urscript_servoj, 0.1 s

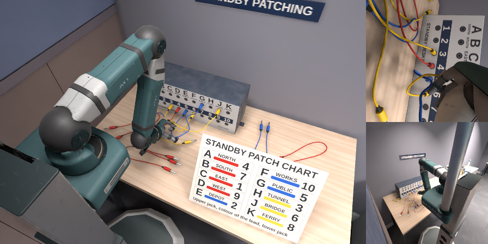R joints 9 74 134 -87 -60, 443 -84 95, 44 -60 -67, 82 57 3, 37, tips 16 13 115, 15 87 120, 6 43 74. Torso joints 792. Base. Camera -149 -433 963, 58 30 -76, 42 -91 -5
servoj([0.1609, 1.2917, 2.3300, -1.5137, -1.0484])
rq_move(157)
set_thumb([0.016, 0.013, 0.115])
set_index([0.015, 0.087, 0.120])
set_middle([0.006, 0.043, 0.074])
set_torso([0.792])
set_base([0.000, 0.000, 0.0000])

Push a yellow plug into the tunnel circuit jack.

rq_move(88)
set_thumb([0.017, -0.007, 0.124])
set_index([0.015, 0.099, 0.126])
set_middle([0.006, 0.044, 0.074])
set_base([0.000, 0.000, 0.0002])
